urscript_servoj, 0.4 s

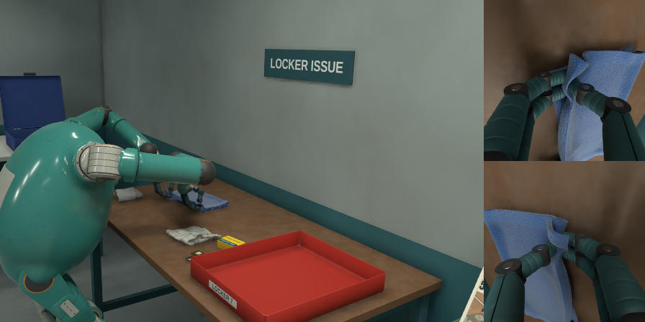R joints 97 33 -75 99 54 -82 -98, 536 25 822, 42 6 -91, -90 -10 -42, 1, tips 0 -15 145, 12 2 146, -12 4 147. L joints 106 75 -99 123 -123 62 91, 508 236 823, 41 5 -91, 90 11 42, 0, tips 0 12 145, 12 -5 144, -12 -4 146. Torso joints 417. Base. Camera -395 -1654 1472, 55 80 -23, 83 -56 3
servoj([1.6908, 0.5831, -1.3146, 1.7286, 0.9460, -1.4301, -1.7092]) # right
rq_move(253) # right
set_thumb([0.000, -0.015, 0.145]) # right
set_index([0.012, 0.002, 0.146]) # right
set_middle([-0.012, 0.004, 0.147]) # right
servoj([1.8466, 1.3126, -1.7357, 2.1529, -2.1394, 1.0907, 1.5844]) # left
rq_move(255) # left
set_thumb([0.000, 0.012, 0.145]) # left
set_index([0.012, -0.005, 0.144]) # left
set_middle([-0.012, -0.004, 0.146]) # left
set_torso([0.417])
set_base([0.000, 0.000, 0.0000])

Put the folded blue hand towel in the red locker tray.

servoj([1.6894, 0.5832, -1.3154, 1.7269, 0.9471, -1.4286, -1.7107]) # right
rq_move(255) # right
set_thumb([0.000, 0.016, 0.127]) # right
set_index([0.012, -0.020, 0.132]) # right
set_middle([-0.012, -0.021, 0.132]) # right
servoj([1.8468, 1.3146, -1.7358, 2.1521, -2.1367, 1.0890, 1.5810]) # left
rq_move(189) # left
set_thumb([0.000, 0.024, 0.146]) # left
set_index([0.012, -0.026, 0.147]) # left
set_middle([-0.012, -0.026, 0.147]) # left
